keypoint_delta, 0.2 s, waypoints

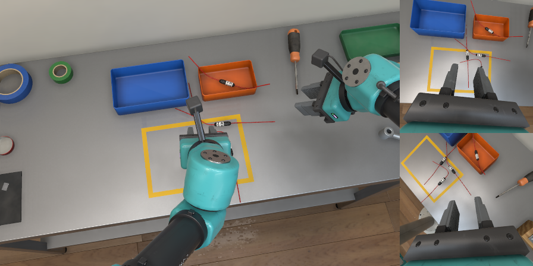R 235 728 345, -56 79 25, 42 0 91, 34. L 1 731 261, -8 76 65, 100 5 7, 34. Camera 910, 0 94 35, 100 0 0

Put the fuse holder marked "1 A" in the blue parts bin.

R522492480500500500500500500 L536538509494501499495503494
